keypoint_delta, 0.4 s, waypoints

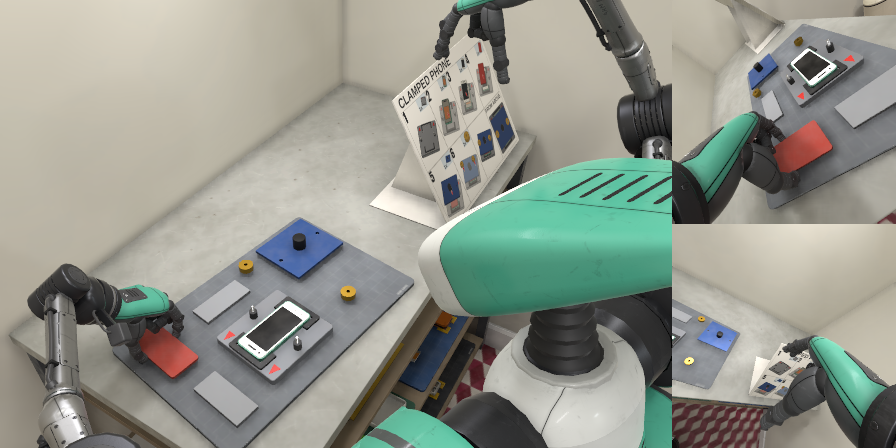R 199 385 840, 0 100 0, -65 0 76, 96, tips 15 -12 123, 23 106 124, 6 106 125, -10 40 66, -21 39 59. L -299 771 625, 0 100 0, -65 0 -76, 33, tips 15 -14 124, 15 -79 126, 6 -44 74, -10 -40 65, -21 -39 59. Base. Camera 795, -1 64 77, 100 1 0

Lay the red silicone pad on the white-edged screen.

R500500500t500500500i500500500m500500500r500500500l500500500 L500473500510501511490501487t500491499i501510499m500500495r500500496l501499495
